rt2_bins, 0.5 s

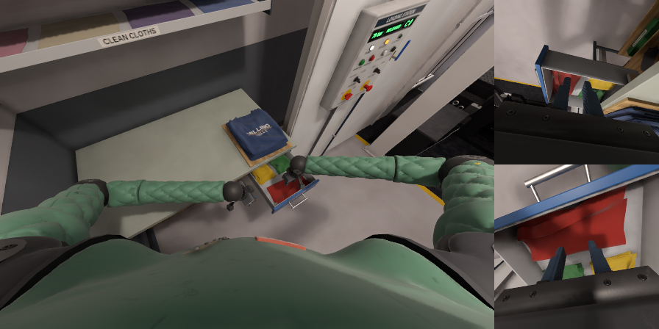R 549 -252 790, 4 -1 -100, -45 89 -3, 40. L 443 -30 856, 27 -42 -87, 85 53 0, 22. Base. Head 0 58. Camera 130 -2 1665, 52 0 -85, 0 -100 0

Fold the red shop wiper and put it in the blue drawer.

0 109 161 114 125 126 126 162 128 128 128 128 128 128 204 128 128 128 128 128
